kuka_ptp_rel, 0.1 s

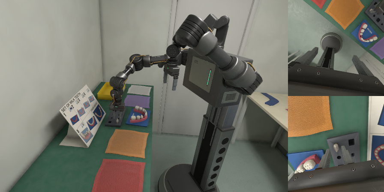R joints 82 26 -113 68 -63 3 67, 593 -286 872, 0 -1 -100, 92 -39 0, 34. L joints 125 -6 -88 118 -71 29 -140, 314 -46 1212, 0 0 -100, 0 -100 0, 110. Torso joints 841. Base. Camera 804 818 1588, -32 -85 -43, -94 33 6

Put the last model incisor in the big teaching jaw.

R: PTP_REL {A1 -0.73, A2 -0.45, A3 -0.10, A4 -1.02, A5 0.51, A6 -0.03, A7 -0.41}
L: PTP_REL {A1 -0.02, A2 0.06, A3 -0.01, A4 0.03, A5 0.00, A6 -0.01, A7 -0.03}
